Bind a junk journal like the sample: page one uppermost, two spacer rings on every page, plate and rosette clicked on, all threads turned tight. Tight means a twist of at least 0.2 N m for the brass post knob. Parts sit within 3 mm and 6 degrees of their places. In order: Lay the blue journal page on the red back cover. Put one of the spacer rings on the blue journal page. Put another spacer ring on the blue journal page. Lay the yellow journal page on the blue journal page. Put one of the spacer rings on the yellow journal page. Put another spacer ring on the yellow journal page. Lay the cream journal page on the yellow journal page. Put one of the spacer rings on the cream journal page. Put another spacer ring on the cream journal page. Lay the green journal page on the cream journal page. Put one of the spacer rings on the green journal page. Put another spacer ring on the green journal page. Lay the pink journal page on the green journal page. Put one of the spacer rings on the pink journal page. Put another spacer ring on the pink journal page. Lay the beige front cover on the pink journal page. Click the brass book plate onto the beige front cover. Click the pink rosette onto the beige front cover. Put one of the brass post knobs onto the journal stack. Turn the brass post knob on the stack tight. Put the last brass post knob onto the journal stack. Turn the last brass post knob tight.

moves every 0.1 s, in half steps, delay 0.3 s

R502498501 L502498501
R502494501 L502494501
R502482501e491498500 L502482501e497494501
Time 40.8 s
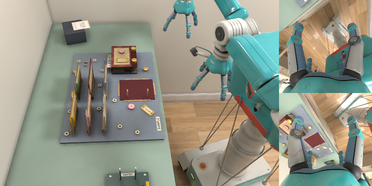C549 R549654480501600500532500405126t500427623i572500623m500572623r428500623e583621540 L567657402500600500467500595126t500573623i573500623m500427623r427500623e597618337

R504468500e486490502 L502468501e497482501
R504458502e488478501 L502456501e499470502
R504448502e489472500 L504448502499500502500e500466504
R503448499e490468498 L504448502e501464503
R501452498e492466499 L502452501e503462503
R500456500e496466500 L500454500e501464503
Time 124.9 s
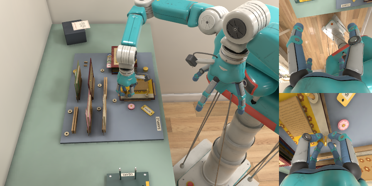C549 R493707434500600500416500446026t500480623i520500623m500519623r481500623e511642503 L553621358500600500434500575126t500573623i573500623m500427623r427500623e604588311

R466420448500488500500
R454440430498482499500
R448452420499480497500
R447456418500480500500
R449460418500480500500e464490408
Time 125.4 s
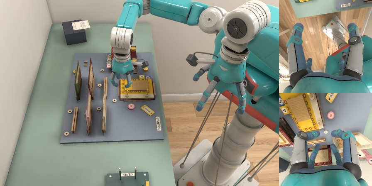C549 R487684426500600500420500440044t500471623i528500623m500529623r472500623e506634498 L553621358500600500434500575126t500573623i573500623m500427623r427500623e604588311

R454464425500482500500e472474415
R466486448499488502500e483474444
R482508472499494502500
R492512492
R500504500499498502500
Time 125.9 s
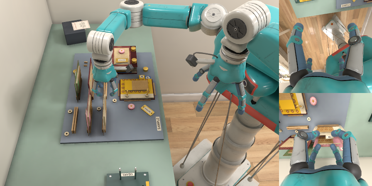C549 R473673405501600500432501427044t500471623i528500623m500529623r472500623e496636474 L553621358500600500434500575126t500573623i573500623m500427623r427500623e604588311

hold
R502496501
R500500500
R499518502
R497540503
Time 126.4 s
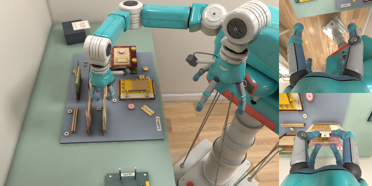C549 R471676403500600500433500425044t500471623i528500623m500529623r472500623e495635470 L553621358500600500434500575126t500573623i573500623m500427623r427500623e604588311

R497560503
R499570502
R502560501
R502544501
R502522501
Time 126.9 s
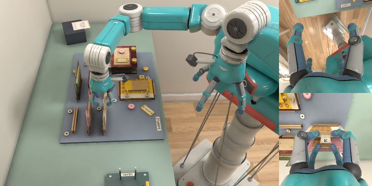C549 R470686403500600500433500425044t500471623i528500623m500529623r472500623e496638470 L553621358500600500434500575126t500573623i573500623m500427623r427500623e604588311

hold
hold
hold
hold
Rt500504500i496500500m500496500r504500500
Rt500505500i495500500m500495500r505500500
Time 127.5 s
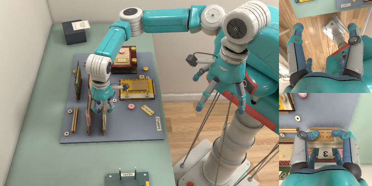C549 R470694403500600500433500425044t500471623i528500623m500529623r472500623e496643471 L553621358500600500434500575126t500573623i573500623m500427623r427500623e604588311

Rt500505500i495500500m500495500r505500500
Rt500505500i495500500m500495500r505500500
Rt500505500i495500500m500495500r505500500
Rt500505500i495500500m500495500r505500500
Rt500505500i495500500m500495500r505500500
Rt500505500i495500500m500495500r505500500
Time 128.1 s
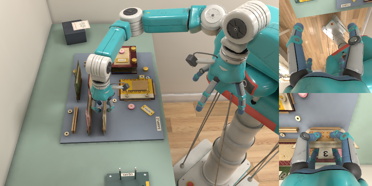C549 R470694403500600500433500425032t500478623i523500623m500523623r477500623e496643471 L553621358500600500434500575126t500573623i573500623m500427623r427500623e604588311

Rt500505500i495500500m500495500r505500500
Rt500505500i495500500m500495500r505500500
Rt500505500i495500500m500495500r505500500
Rt500502500i494500500m500494500r506500500
Rt500500499i494500499m500499499r501500499
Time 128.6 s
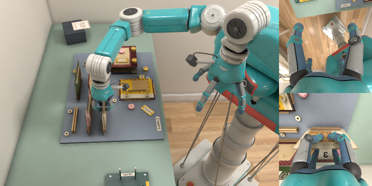C549 R470694403500600500433500425017t500486623i516500623m500516623r484500623e496643471 L553621358500600500434500575126t500573623i573500623m500427623r427500623e604588311

Rt500504498i495500497m500494497r506500497
Rt500509496i491500494m500490494r511500494
Rt500511495i487500492m500485492r515500492
hold
Re503510499
R502498501m500487493e504518500
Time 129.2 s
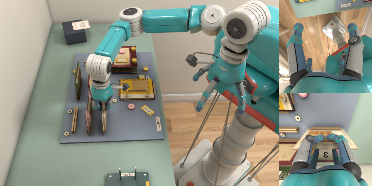C549 R470694403500600500433500425012t500488623i512500623m500513623r487500623e496643471 L553621358500600500434500575126t500573623i573500623m500427623r427500623e604588311

Re505524498
R501484503
R501460503
R502432501
R503412499
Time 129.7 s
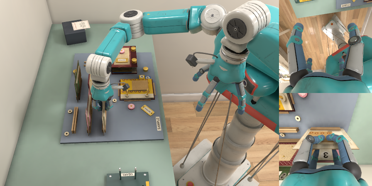C549 R471694403500600500433500425011t500489623i512500623m500513623r487500623e497646470 L553621358500600500434500575126t500573623i573500623m500427623r427500623e604588311

R505412509496506494500
R512426523490514489500
R516454538487520485500
R522482545484526482500
R522498545483528479500
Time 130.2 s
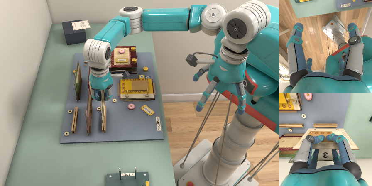C549 R471678403501600499432500426011t500489623i512500623m500513623r487500623e496640470 L553621358500600500434500575126t500573623i573500623m500427623r427500623e604588311

R521504546483528479500
R521504546482526481500
R523502547482526481500
R523502547482528481500
R521504546485528480500e541492566
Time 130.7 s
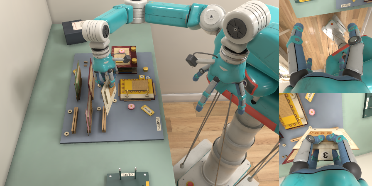C549 R476673414515597482417503444011t500489623i512500623m500513623r487500623e500638486 L553621358500600500434500575126t500573623i573500623m500427623r427500623e604588311

R521504546483526479500
R523504547482526481500
R523504547482528481500
R524504545483528479500
R523506547485526480500
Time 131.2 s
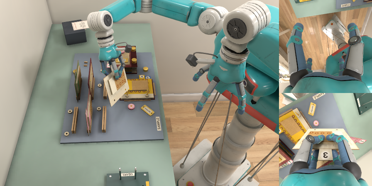C549 R483674427526588460406513467011t500489623i512500623m500513623r487500623e514634508 L553621358500600500434500575126t500573623i573500623m500427623r427500623e604588311

R525508548485526480500
R525506548483528479500
R525504548482528481500
R524506550484528482500
R525506548483526479500
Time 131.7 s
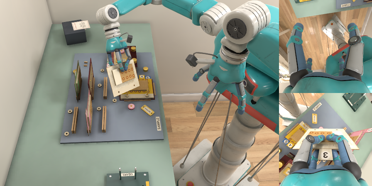C549 R489676437528576442404525486011t500489623i512500623m500513623r487500623e525635519 L553621358500600500434500575126t500573623i573500623m500427623r427500623e604588311

R526506546483526479500
R526506544482526481500
R526506544482528481500
R525506544483528479500
R525506544483526479500
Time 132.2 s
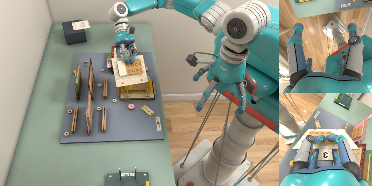C549 R495677449523560424409542505011t500489623i512500623m500513623r487500623e544647529 L553621358500600500434500575126t500573623i573500623m500427623r427500623e604588311

R526506544484526482500
R524522541486524483500
R519548532487520485500e551526498
R512560518492512492500
R506554507497504497500t500510495i488499494m499488494r513499493
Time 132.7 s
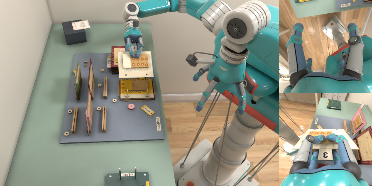C549 R501679460511544411421559519011t500489623i512500623m500512623r487500623e564654533 L553621358500600500434500575126t500573623i573500623m500427623r427500623e604588311

R502536501
hold
hold
R502498496
R499500482500498500500
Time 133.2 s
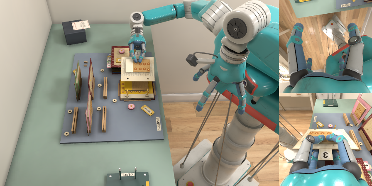C549 R504691464505537407428566522010t500489623i512500623m500513623r487500623e571661532 L553621358500600500434500575126t500573623i573500623m500427623r427500623e604588311

R497502468498498499500
R496502459498498499500
R497504457499498497500
R499508467499498497500
R501510478
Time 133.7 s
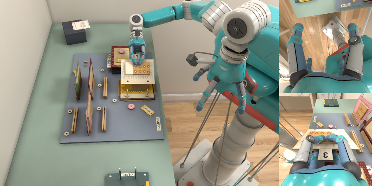C549 R503692461506537407428566521010t500489623i512500623m500513623r487500623e569662531 L553621358500600500434500575126t500573623i573500623m500427623r427500623e604588311

R500512491498500499500
R502514496
R501514498
R501512498i488499494m499488494r513499493
R500506500i489499494m499488494r513499493
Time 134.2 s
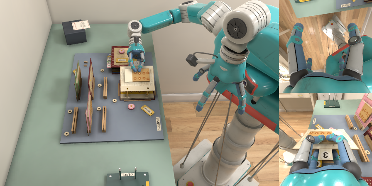C549 R503695453508535407429567519010t500489623i512500623m500513623r487500623e566665529 L553621358500600500434500575126t500573623i573500623m500427623r427500623e604588311

Ri489499494m499488494r513499493
Ri488499494m499488494r513499493
R502498501i488499494m499488494r513499493
Rt500509495i489499494m499489494r512499493
R500500500506500501500t500508495i491499495m499490495r511499494
R501504498511500500500t500507496i492499496m499492496r510499495
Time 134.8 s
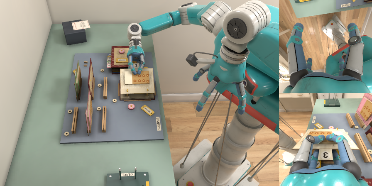C549 R503698453508535407429568519010t500489623i512500623m500513623r487500623e566667528 L553621358500600500434500575126t500573623i573500623m500427623r427500623e604588311

R502506496514500502500i493499497m499492497r509499496
R500508496516500503500t500506497i494499497m499493497r508499496
R500506496515500500500i494499497m499493497r508499496
R501504498511500500500i494499497m499493497r508499496
R502502501506500501500i495499497m499493497r508499496
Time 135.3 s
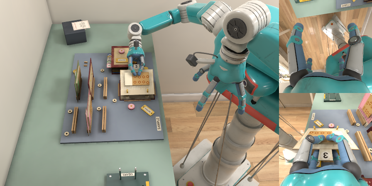C549 R503699452508543410428565525011t500489623i512500623m500513623r487500623e565664529 L553621358500600500434500575126t500573623i573500623m500427623r427500623e604588311

Ri495499498m499493497r508499497
Rt500505498i495499498m499493497r508499497
Ri495499498m499493497r508499497
Rt500504498i496499498m499495498r506499497
Rt500502499i499500499m500498499r502500499
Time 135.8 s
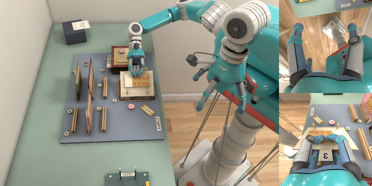C549 R503701452507549413428563530011t500489623i512500623m500513623r487500623e563661530 L553621358500600500434500575126t500573623i573500623m500427623r427500623e604588311

Rt500499500i501500500m500501500r499500500
Rt500498500i502500500m500502500r498500500
Rt500497500i503500500m500503500r497500500
Rt500496500i504500500m500504500r496500500
Rt500488499i512500500m500512499r488500499
Rt500482499i518500500m500518499r482500499
Rt500484500
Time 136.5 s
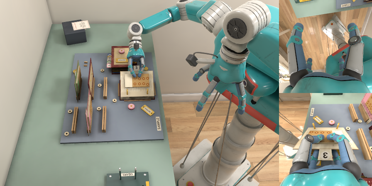C549 R503701452507549413428563529016t500486623i514500623m500515624r485500624e563661530 L553621358500600500434500575126t500573623i573500623m500427623r427500623e604588311

Rt500491500m500510500r490500500
Rr496500500
Rt500499500
R500498500502500501500
R500500500508500501500
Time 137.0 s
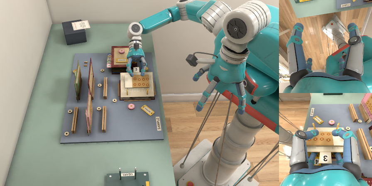C549 R503701452507549413428563529053t500467623i532500623m500533623r467500623e563661530 L553621358500600500434500575126t500573623i573500623m500427623r427500623e604588311

R500502500514500502500
R500502500519500502500
R500504500523500503500
R502504501525500502500
R501504503523500502500
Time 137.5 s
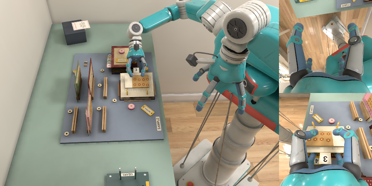C549 R503702452507554416428561533054t500466623i533500623m500534623r466500623e562659531 L553621358500600500434500575126t500573623i573500623m500427623r427500623e604588311

R499504502523500503500e473454506
R500504500523500503500
R500504500523500502500
R500504500523500502500
R500504504524500504500
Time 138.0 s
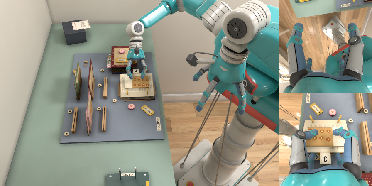C549 R503704452505571430426550545054t500466623i533500623m500534623r466500623e556648533 L553621358500600500434500575126t500573623i573500623m500427623r427500623e604588311

R500504509524500504500
R498502514523502502500
R498500519523500502500
R498498519519500502500e485480494
R500498515515500500500e493494497
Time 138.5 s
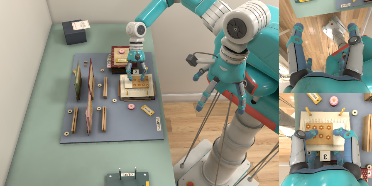C549 R503706454503585447425537555054t500466623i533500623m500534623r466500623e548637532 L553621358500600500434500575126t500573623i573500623m500427623r427500623e604588311

R500498509509500500500
hold
hold
hold
R499478497501494503500t500508500i492500500m500492500r508500500
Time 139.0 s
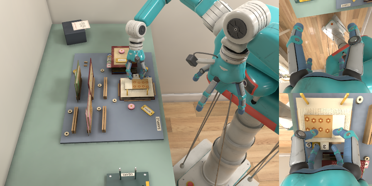C549 R502707458503592461425528560054t500466623i533500623m500534623r466500623e545633531 L553621358500600500434500575126t500573623i573500623m500427623r427500623e604588311

R493462490503484503500t500512500i488500500m500488500r512500500e495504498
R484468476506464507500t500512500i488500500m500488500r512500500e465508480
R471482461510444511500t500503499i495500499m500495499r505500499e433490464 Le500500500
R466490454511432514500t500514494i479500491m500480491r521500491e413466449
R466492452511430516500t500502499i496500499m500497499r504500499e417462441
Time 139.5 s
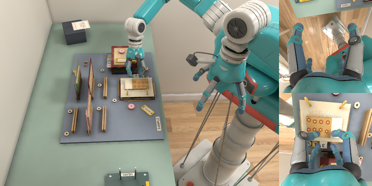C549 R502702456504593463420525554038t500475623i526500623m500527623r473500623e544633531 L553621358500600500434500575126t500573623i573500623m500427623r427500623e604588311

R468492458511434516500t500512495i483500492m500483492r517500492e430474445
R472492464510440513500t500496503i506500504m500505504r494500504e447518457
R472492464510440511500t500503499i494500498m500494498r506500498e458556462 Le500498500
R471494457510436513500t500493504i508500505m500508505r492500505e457568455
R468492453511432516500t500496502i507500503m500506503r494500503
